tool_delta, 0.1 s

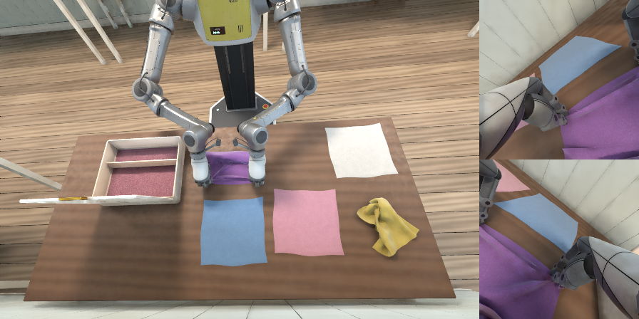R -224 982 382, 1 100 2, 1 2 -100, 0, tips 18 46 134, 25 55 136, 6 51 135, -11 51 132. L -20 982 379, 0 100 1, -1 -1 100, 0, tips 17 -42 135, 27 -52 135, 5 -53 136, -11 -52 132. Base. Camera 999, -8 89 44, 100 9 0

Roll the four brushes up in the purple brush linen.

R499500502500500500501t502521491i496484493m500494497r500500500 L499500503500500500500t503474490i495512495m500508496r500499500 B500500500
